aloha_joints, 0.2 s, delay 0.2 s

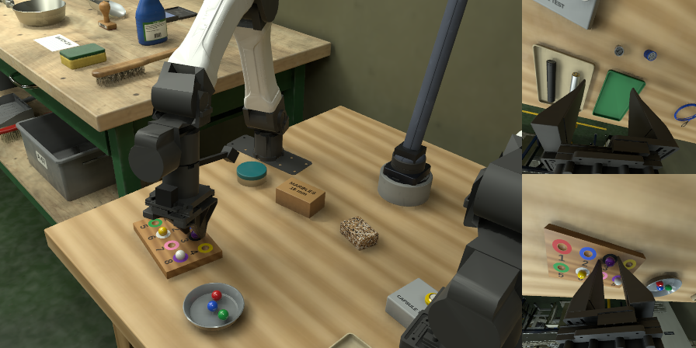R joints 18 17 105 48 89 2, 377 -196 28, 15 6 -99, -28 96 2, 28. L joints 0 26 75 80 89 1, 397 294 111, -2 -2 -100, -1 100 -2, 75. Camera 855 367 599, -64 -55 -53, -66 76 0
[0.007, 0.449, 1.317, 1.400, 1.554, 0.016, 1.00, 0.307, 0.300, 1.838, 0.840, 1.558, 0.030, 0.37]

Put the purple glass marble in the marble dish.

[0.007, 0.449, 1.317, 1.400, 1.554, 0.016, 1.00, 0.307, 0.301, 1.837, 0.839, 1.557, 0.030, 0.18]
